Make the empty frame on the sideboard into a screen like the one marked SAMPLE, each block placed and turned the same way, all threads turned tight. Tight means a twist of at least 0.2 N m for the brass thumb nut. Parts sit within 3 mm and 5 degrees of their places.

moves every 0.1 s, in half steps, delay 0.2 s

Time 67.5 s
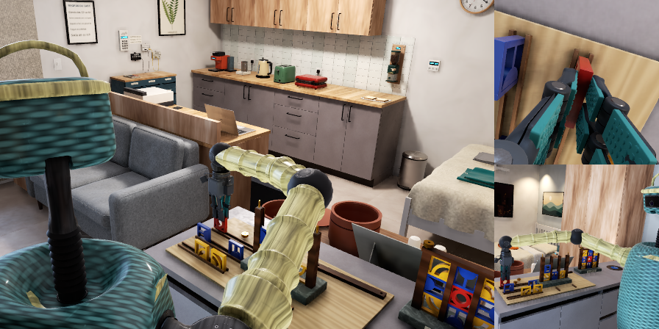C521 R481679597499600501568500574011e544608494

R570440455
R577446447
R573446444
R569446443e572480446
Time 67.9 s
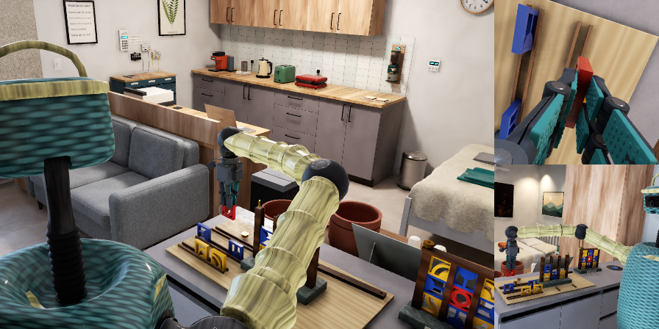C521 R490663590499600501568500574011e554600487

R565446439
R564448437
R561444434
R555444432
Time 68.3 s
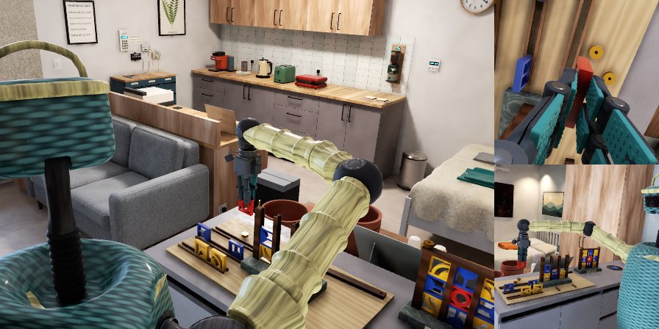C521 R505652578499600501568500574011e570594475

R551444428
R551444425497498500500
R548446422
R543446421
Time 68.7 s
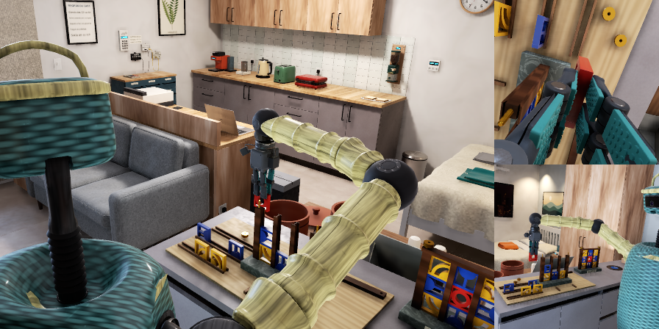C521 R518640563499600501568499574011e583589461

R536446420
R532446419
R529456422e540502440
R527470428
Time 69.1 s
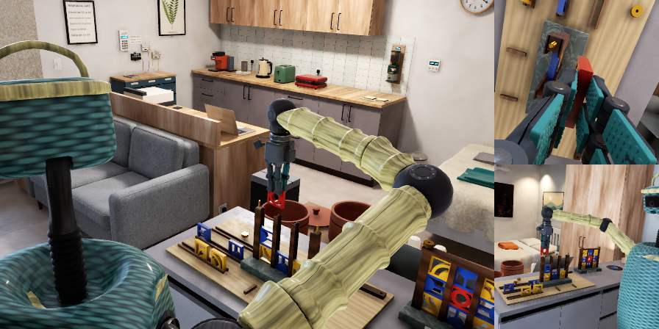C521 R527628546499600501567500574011e594586445

R521496444
R511528465
R501542483
R500534494
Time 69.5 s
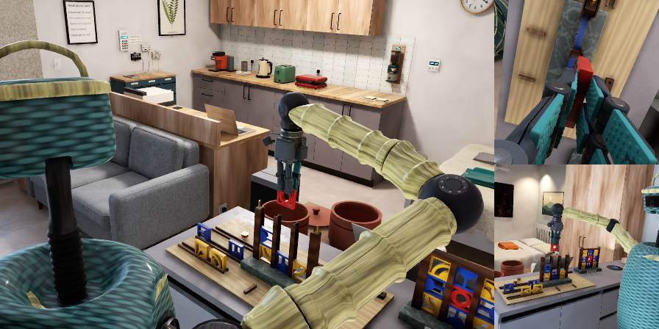C521 R533622531499600501567500574011e602587433

R498520499
hold
hold
hold
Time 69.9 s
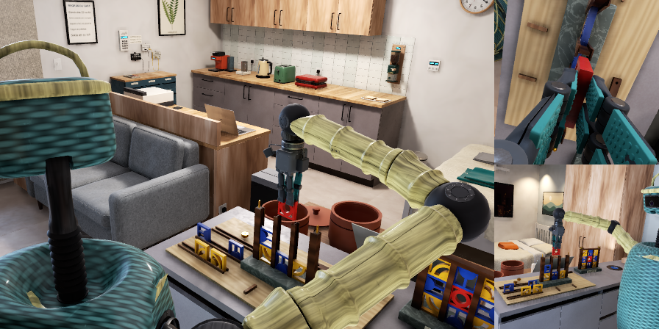C521 R534629529499600500567500574011e604590432

hold
R500500500
R500502500
R497504500
R497508500
R497510500
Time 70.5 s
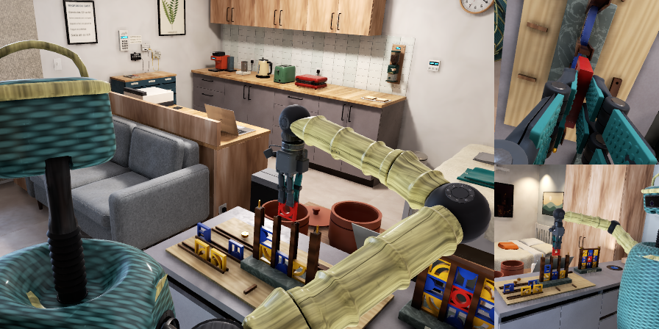C521 R534630529499600500567500574011e604590432

R498510499
R498508499
R498508499
R497510500
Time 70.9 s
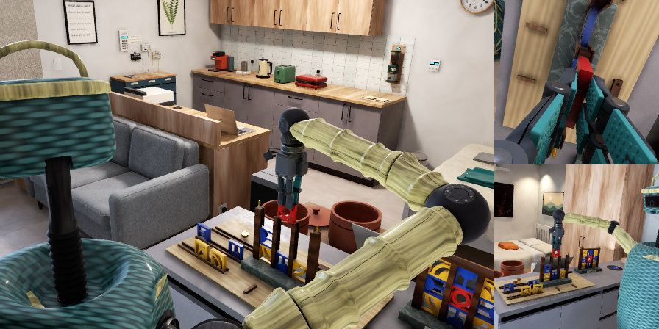C521 R534632529499600500567500574011e604591432

R499510502
R500510500
R498510499
R498510499
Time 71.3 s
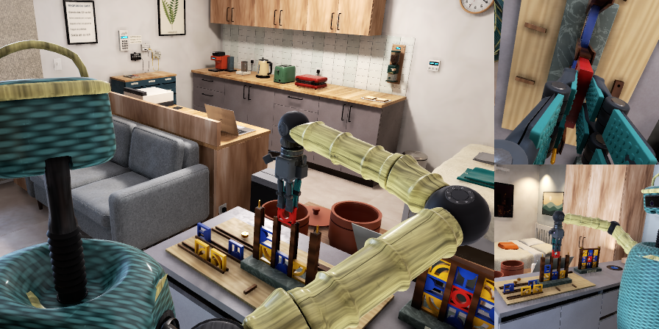C521 R534634529499600500567500574011e604591432

R498508499
R498510499
R498510499
R499510502
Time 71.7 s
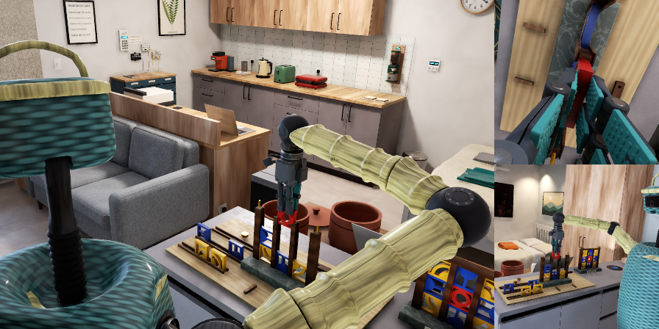C521 R534637529499600500567500574011e605592432

R499510502
R498510499
R498508499
R498508499
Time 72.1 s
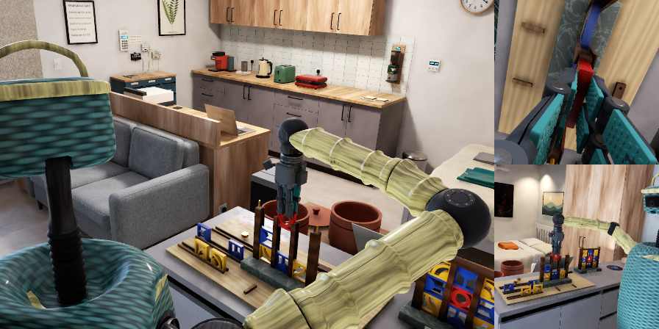C521 R534639529499600500567500574011e605593432

R498510499
R498510499
R498510499
R497510500
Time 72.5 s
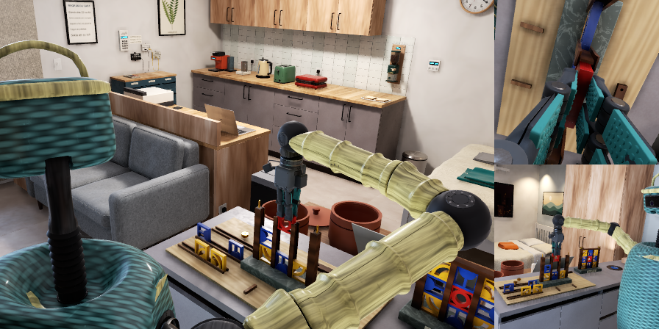C521 R534642529499600500567500574011e605594432

R499510502
R499508502
R498504499
hold
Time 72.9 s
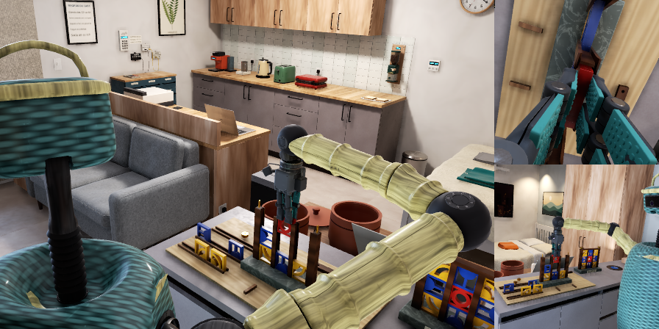C521 R534644529499600500567500574011e605595432

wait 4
R497498500
hold
hold
hold
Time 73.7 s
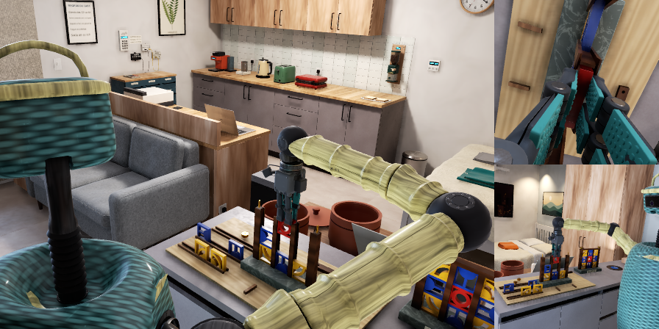C521 R534645529499600500567500574011e606595432

R498514499
R498530499e506516500
R498546499e507524501
R498554499
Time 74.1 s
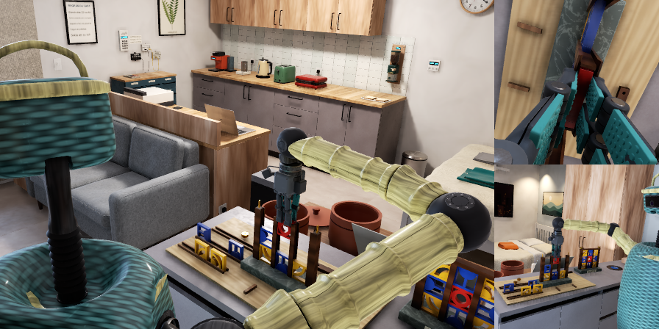C521 R534647529499600500567500574011e606595432

R498550499
R498542499
R497528500
R497518500500500500528
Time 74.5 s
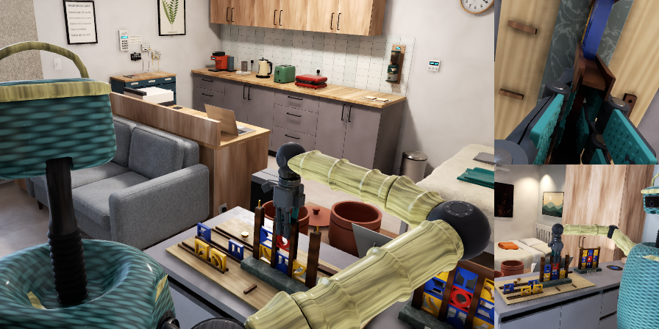C521 R534658529499600500567500574011e607600432

hold
hold
hold
R500496500
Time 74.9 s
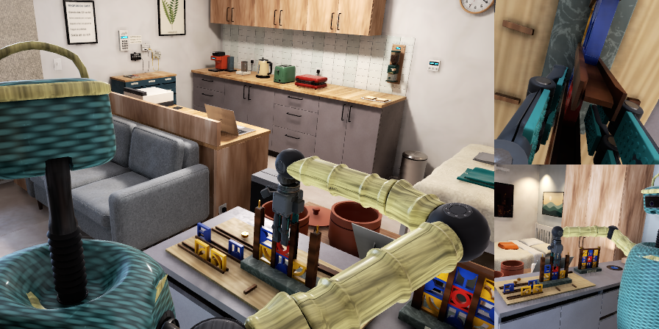C521 R533661529499600500567500574040e607601433

R500482500
R498462499
R497430500
R495404503e492472501
